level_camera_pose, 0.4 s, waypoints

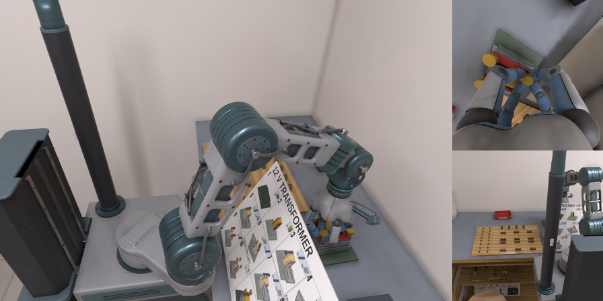R 282 660 515, 0 100 0, -100 0 4, 20, tips 0 -19 159, 20 0 159, 0 20 159, -20 0 159. Base. Camera 764, 1 60 80, 100 -2 0
R571665379500600500400500504020t500500500i500500500m500500500r500500500 B500500500

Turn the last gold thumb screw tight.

R571666379500600500411500546004t500510492i485500490m500484489r515500489
